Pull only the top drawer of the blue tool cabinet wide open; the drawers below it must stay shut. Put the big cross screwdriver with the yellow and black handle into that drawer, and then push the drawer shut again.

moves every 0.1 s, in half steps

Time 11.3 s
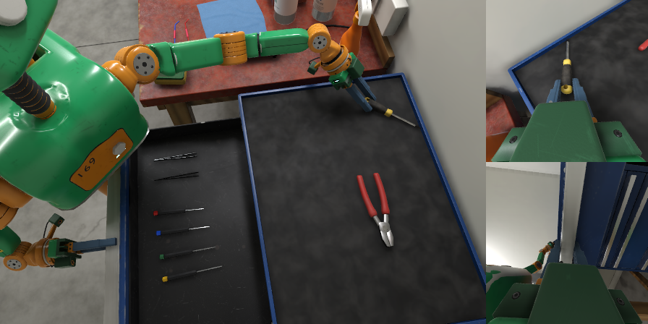C567 R414698282599500513500600501023e339658300 L575685366566567466454500411022e484647384

L447464482500504500500
L439444469498508501500
L432444451498512501500
L426456436498516501500
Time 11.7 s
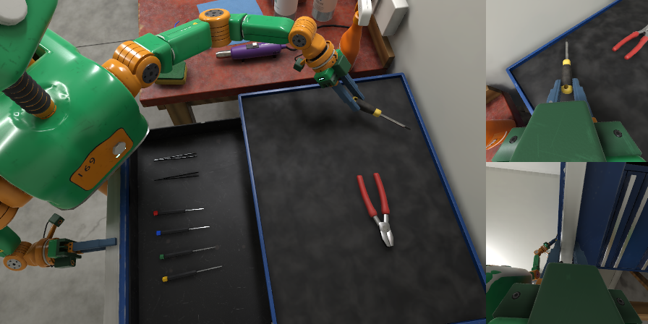C567 R414698282599500513500600502023e339658300 L563676360565567464451501413022e475644396

L421474429498520501500
L422488424498524501500
L424496422498524501500
L423498420498524501500
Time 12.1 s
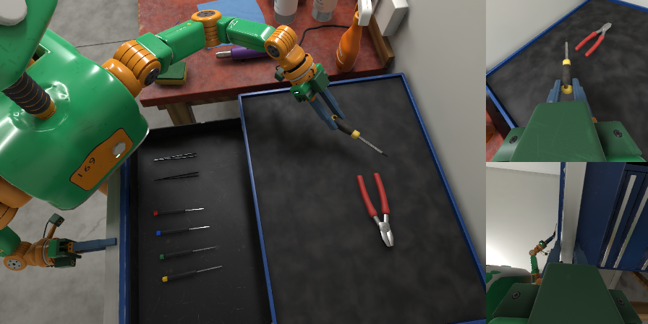C567 R414698282599500512500600502023e339658300 L546673344559567455439501421022e471648399

L423500420498524501500
L423500420499524502500
L423500420499524502500
L424500422498524501500
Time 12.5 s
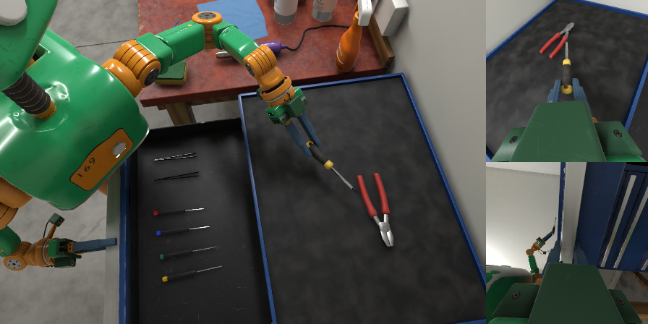C567 R414698282599500512500600501023e339658300 L530673327551567446427501432022e471648398

L421500421498524501500
L421498421498524501500
L424500422498524501500
L424500422498524501500
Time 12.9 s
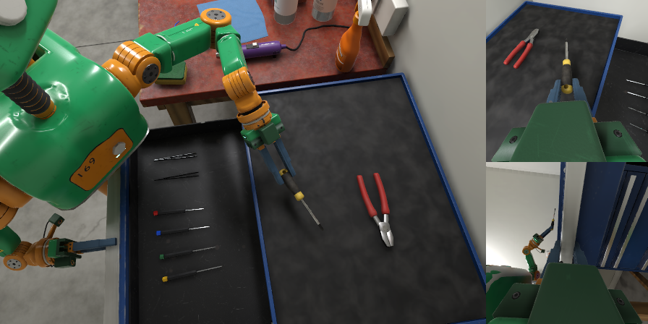C567 R414698282599500512500600501023e339658300 L514674310541567439417501445022e477645394

L423498420498524501500
L421498421498524501500
L421498421498524501500
L422500423498524501500
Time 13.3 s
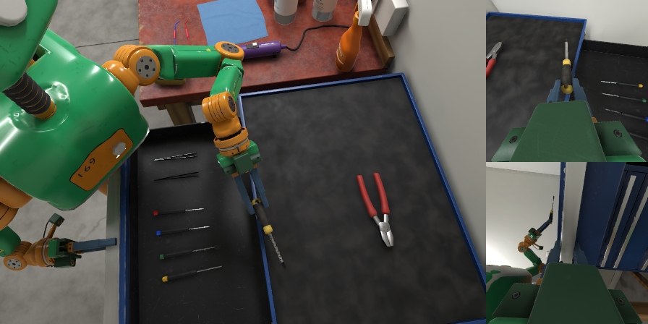C567 R414698282599500512500600501023e339658300 L498674292530568433409500460022e482656378

L422510424498526499500
L428526431498526499500
L444552449498514501500
L465576471498498501500
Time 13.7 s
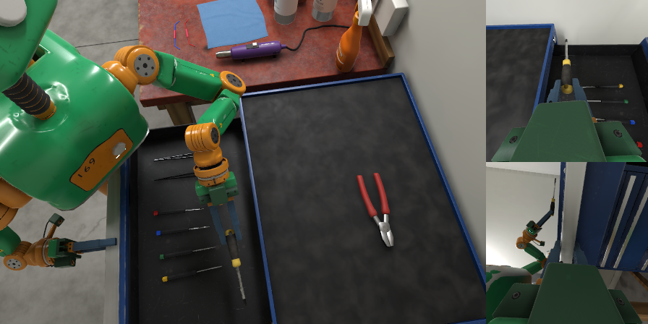C567 R414698282599500512500600501023e339658300 L485679278520567429403501474022e481664365

L483588492498492501500
L495584505500490500500
L499566511
L498544509500496500500
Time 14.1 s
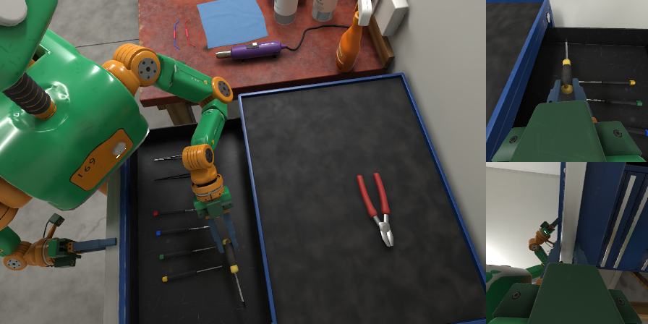C567 R414698282599500512500600501023e339658300 L482699277524567429405500468022e473671368

L499522504
L499506502
hold
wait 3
L498500501
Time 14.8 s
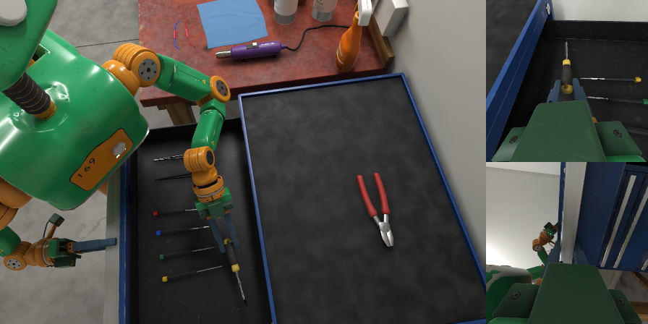C567 R414698282599500512500600501023e339658300 L482702277524567430406500467022e471672369

L500500500
hold
hold
hold
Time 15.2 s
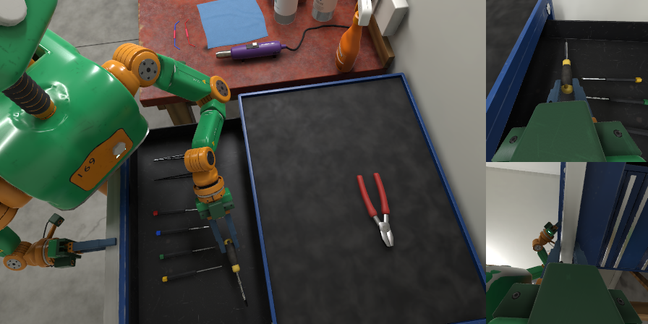C567 R414698282599500512500600501023e339658300 L482702277524567430406500467022e472672369

L501520502
L503540503
L501542504
L501534504500498500518
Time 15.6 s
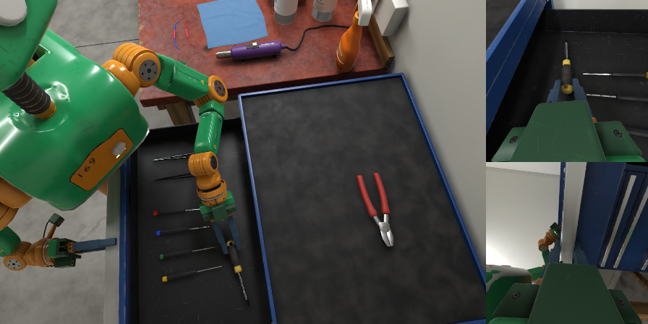C567 R414698282599500512500600501023e339658300 L483710277524567430406500467022e470673370

L499518502
L499504502
hold
hold
hold
